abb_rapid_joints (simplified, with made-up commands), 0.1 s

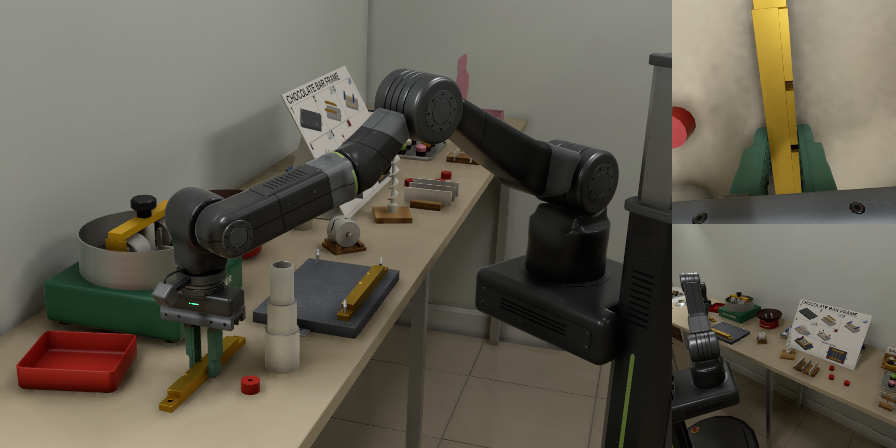R joints -91 73 30 0 78 -31, 110 740 14, -1 0 -100, 85 53 -1, 20. Torso joints 408. Base. Camera -942 1328 639, 75 -58 -32, -61 -79 1
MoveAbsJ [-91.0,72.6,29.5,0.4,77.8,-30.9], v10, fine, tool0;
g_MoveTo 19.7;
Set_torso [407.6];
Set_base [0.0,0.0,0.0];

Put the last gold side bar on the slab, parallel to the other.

MoveAbsJ [-91.0,71.7,29.3,0.5,78.8,-31.0], v50, fine, tool0;
g_MoveTo 0.0;
Set_base [-0.1,0.0,0.0];
